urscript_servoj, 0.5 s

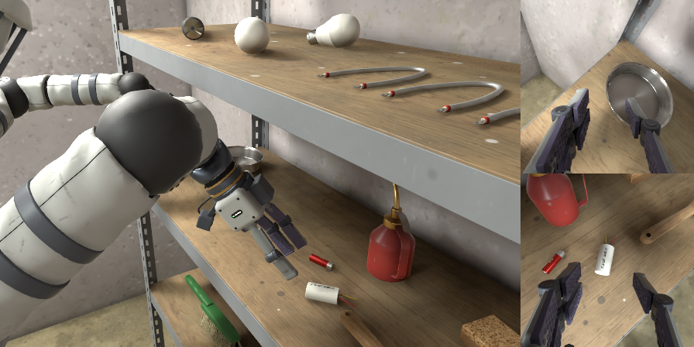R joints 150 14 54 101 -89 -77 116, 501 -143 88, 49 -38 -78, -63 -78 -2, 62. L joints 136 62 67 95 -116 -64 82, 582 412 109, 69 25 -68, 57 -77 29, 44. Torso joints 402. Camera 149 -626 498, 48 78 -41, 85 -52 0
servoj([2.6232, 0.2520, 0.9355, 1.7599, -1.5460, -1.3523, 2.0242]) # right
rq_move(123) # right
servoj([2.3818, 1.0841, 1.1779, 1.6553, -2.0256, -1.1098, 1.4366]) # left
rq_move(162) # left
set_torso([0.402])

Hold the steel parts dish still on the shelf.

servoj([2.5760, 0.2451, 0.9006, 1.7045, -1.5962, -1.3244, 2.0146]) # right
servoj([2.3324, 1.0168, 1.1703, 1.5000, -2.0081, -1.0210, 1.3870]) # left
